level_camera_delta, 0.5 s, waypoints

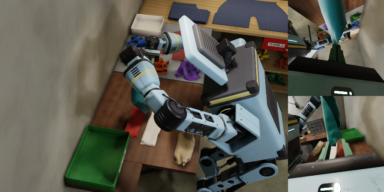R 46 1163 1549, -16 4 -99, -99 0 16, 36. L 28 975 1352, 30 61 74, -70 -39 60, 2. Base. Camera 1387, 2 67 75, 100 -3 0

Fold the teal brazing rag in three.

R500500500500501499500 L500501500500500500498 B500500500
